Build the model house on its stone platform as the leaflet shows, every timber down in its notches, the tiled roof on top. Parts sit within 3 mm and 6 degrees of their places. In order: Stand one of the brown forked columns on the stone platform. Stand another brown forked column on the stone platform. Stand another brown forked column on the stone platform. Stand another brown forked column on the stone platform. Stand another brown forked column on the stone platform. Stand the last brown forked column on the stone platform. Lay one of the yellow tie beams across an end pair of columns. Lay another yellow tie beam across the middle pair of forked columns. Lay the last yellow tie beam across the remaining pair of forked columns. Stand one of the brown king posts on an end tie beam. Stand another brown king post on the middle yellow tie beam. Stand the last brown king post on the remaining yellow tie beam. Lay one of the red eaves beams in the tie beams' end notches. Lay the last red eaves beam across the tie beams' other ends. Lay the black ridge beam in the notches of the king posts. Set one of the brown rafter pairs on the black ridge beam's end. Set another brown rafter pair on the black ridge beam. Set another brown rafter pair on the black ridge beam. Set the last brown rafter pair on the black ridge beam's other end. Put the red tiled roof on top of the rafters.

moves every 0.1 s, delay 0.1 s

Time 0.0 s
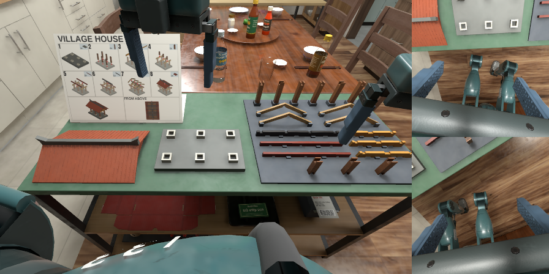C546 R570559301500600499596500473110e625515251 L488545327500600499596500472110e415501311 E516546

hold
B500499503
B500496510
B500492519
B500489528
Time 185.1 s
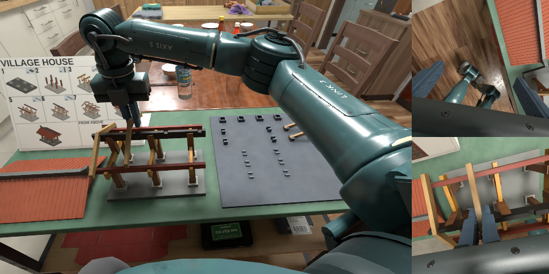C543 R455582347501600500600499508007e529536334 L390559281500600500548500588110e374517209 E474543

R500511501500501501500
R500512501
R500510500500500500500
R499508500
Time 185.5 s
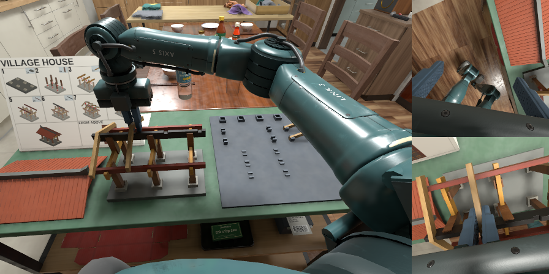C543 R455587347500600500600500508007e529538335 L390559281500600500548500588110e374517209 E474543

R499506500
R500505500
R501505500
R501505500
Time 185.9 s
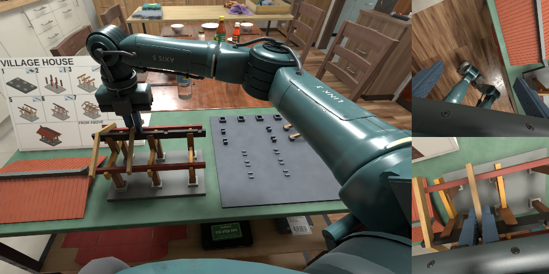C543 R455590347500600500600500508007e529540335 L390559281500600500548500588110e374517209 E474543

R500504500
hold
R500501500
hold
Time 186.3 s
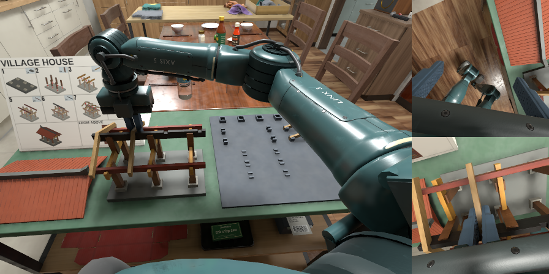C543 R455591347500600500600500508007e529540335 L390559281500600500548500588110e374517209 E474543

hold
hold
R500501500500500500514
hold
hold
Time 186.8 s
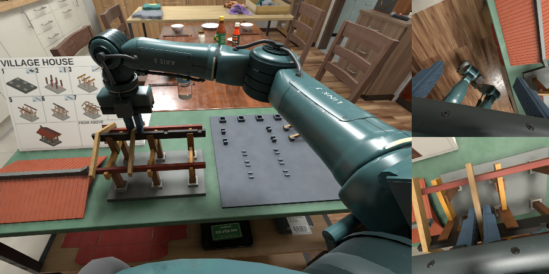C543 R455591347500600499600500508019e529540335 L390559281500600500548500588110e374517209 E474543

hold
hold
hold
R500489500
R500478500500500500505
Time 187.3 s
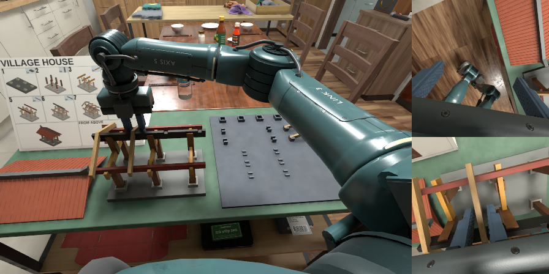C543 R455589347500600499600500508021e529539335 L390559281500600500548500588110e374517208 E474543

R501472499
R504471500
R514480503500502500500
R525491506500505500500
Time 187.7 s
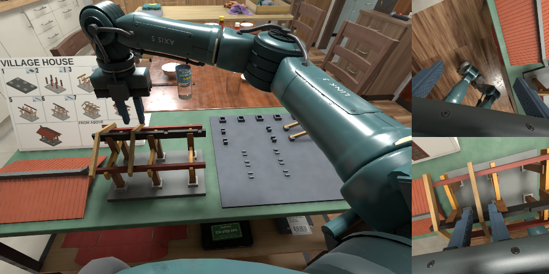C543 R458578348500600500600500507026e532534335 L390559281500600500548500588110e374517209 E474543

R537499508500510500500
R546503510500514500500
R552506511500517500500
R553507512499517499500
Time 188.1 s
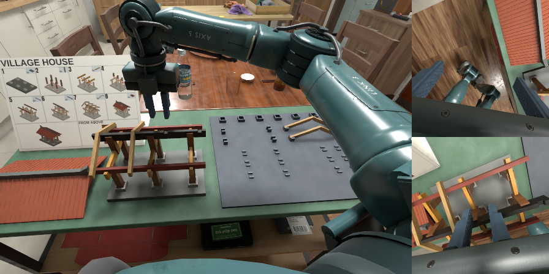C543 R478579352500600500599500486026e551536338 L390559281500600500548500588110e374517208 E474543

R552509512499517499500
R552511512500517499500
R552512511500516500500
R552512511500516500500
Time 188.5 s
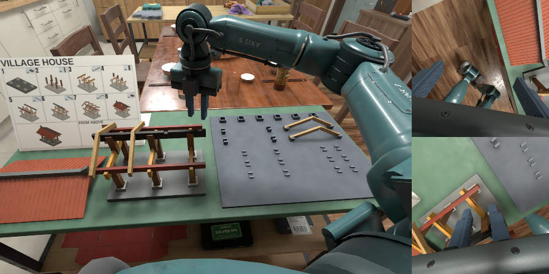C543 R501583358500600500592500462026e572539335 L390559281500600500548500588110e374517208 E474543

R552512512500517499500e542503484
R552513512499517499500e540503482
R552512512499516500500e537503481
R552512511500516500500
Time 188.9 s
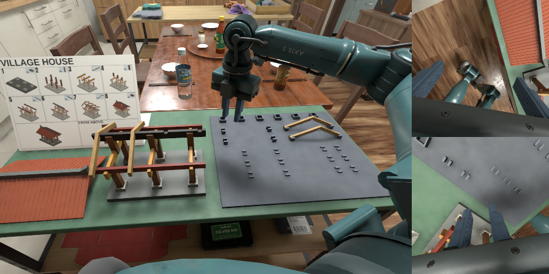C543 R525588363500600499579499439026e590540327 L390559281500600500548500588110e374517208 E474543

R551512511500516499500
R551513511500516499500
R552512512500517500500
R552512512500517500500
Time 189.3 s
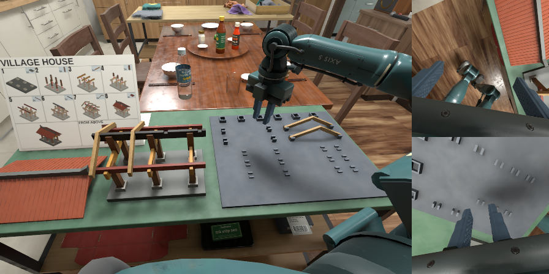C543 R548594368500600499561499421026e603542317 L390559281500600500548500588110e374517209 E474543

R552512512500516499500
R551512512500516499500
R552512511500517500500
R552512511501517500500
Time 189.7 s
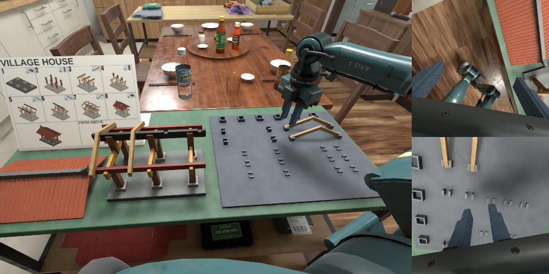C543 R571600373501600499539499408026e610542310 L390559281500600500548500588110e374517209 E474543

R551512512501516500500
R551513512500516500500
R550512511500515499500
R546511510500513499500
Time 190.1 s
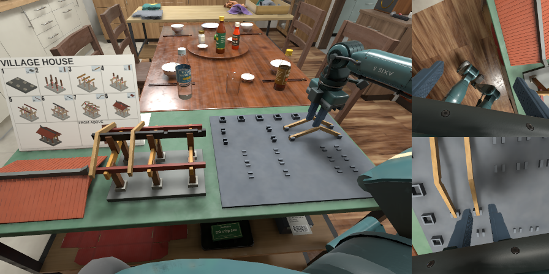C543 R594605378501600499515499401026e613543306 L390559281500600500548500588110e374517208 E474543

R536509509500508500500
R525507506
R512503503
hold
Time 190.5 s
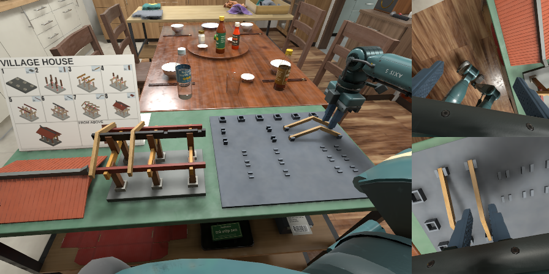C543 R606608381501600499508499400026e612543307 L390559281500600500548500588110e374517208 E474543

hold
R500500500
hold
R500505500
R500512500
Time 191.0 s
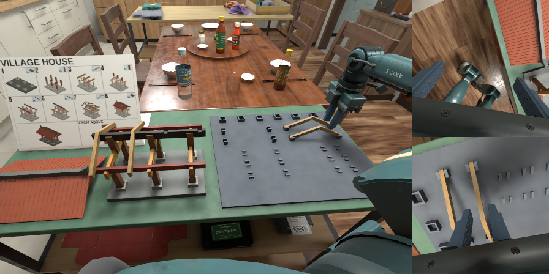C543 R606608381501600499508499400026e612543307 L390559281500600500548500588110e374517209 E474543

R500518501
R500521500
R500519500
R499513500
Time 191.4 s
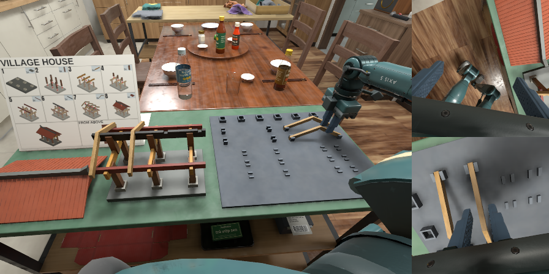C543 R606616381501600499508499400026e611545308 L390559281500600500548500588110e374517209 E474543

R499508500
hold
hold
R500500500500500500474
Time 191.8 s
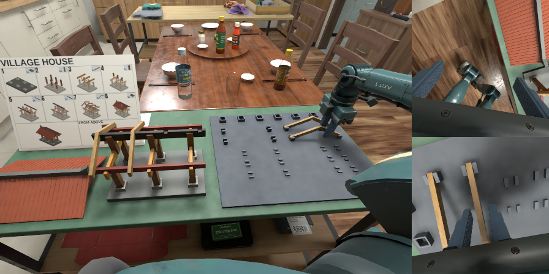C543 R606619381501600499509499400026e611546309 L390559281500600500548500588110e374517209 E474543

hold
hold
hold
hold
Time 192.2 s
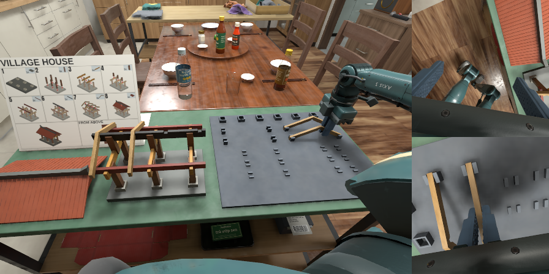C543 R606619381501600499509499400007e611546309 L390559281500600500548500588110e374517209 E474543

hold
R500498500
R500490500
R500480500
R500470500
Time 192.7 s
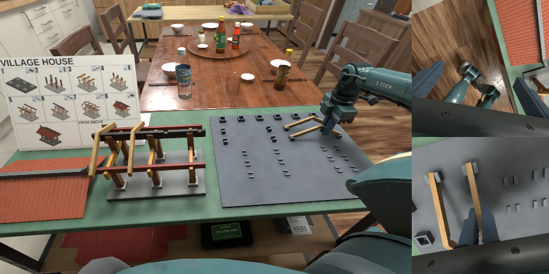C543 R606616381501600499509499400007e611545308 L390559281500600500548500588110e374517209 E474543

R501464500
R501465500
R500469500
R499477500
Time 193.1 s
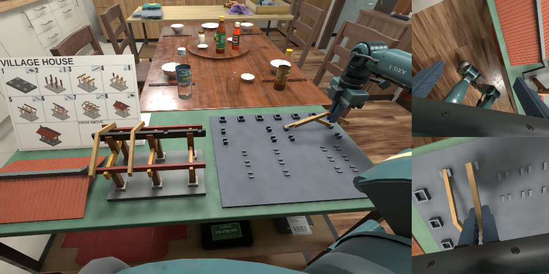C543 R606601381501600499508499400007e612542307 L390559281500600500548500588110e374517209 E474543

R500485500
R500492500
hold
R500500500
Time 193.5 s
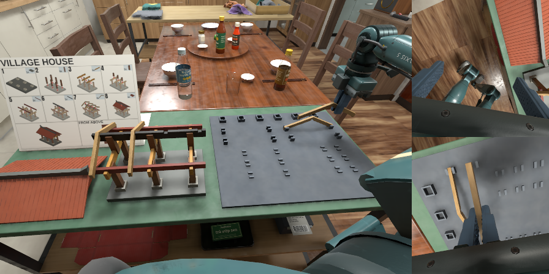C543 R606595381501600499508499400007e612542307 L390559281500600500548500588110e374517209 E474543

hold
R499500500
R490498498500498500500
R480496495500496500500
R468493492500491500500
